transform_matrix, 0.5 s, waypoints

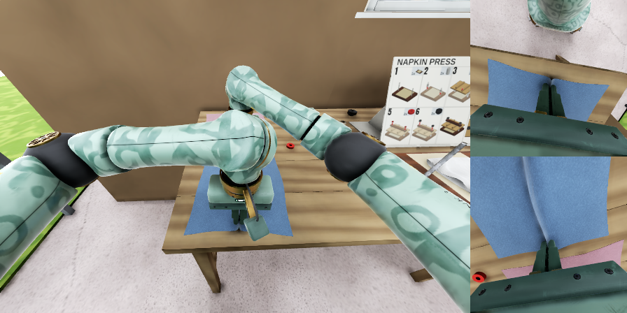R 659 -41 25, 0 0 -100, 7 100 0, 2. L 419 -22 24, -1 1 -100, 6 100 1, 2. Base. Head -3 41. Camera 247 -4 360, 75 -4 -66, -5 -100 0
right matrix: -0.998 0.070 0.001 0.659 0.070 0.998 0.002 -0.041 -0.001 0.002 -1.000 0.025; gripper: 0.002
left matrix: -0.998 0.063 -0.008 0.419 0.063 0.998 0.006 -0.022 0.009 0.005 -1.000 0.024; gripper: 0.002
base: 0.000 0.000 0.000
head: -0.050 0.721

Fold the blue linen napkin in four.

right matrix: -0.999 0.055 -0.004 0.656 0.054 0.998 0.035 -0.036 0.006 0.034 -0.999 0.084; gripper: 0.005
left matrix: -0.999 0.054 0.000 0.415 0.054 0.999 0.005 -0.015 0.000 0.005 -1.000 0.083; gripper: 0.005
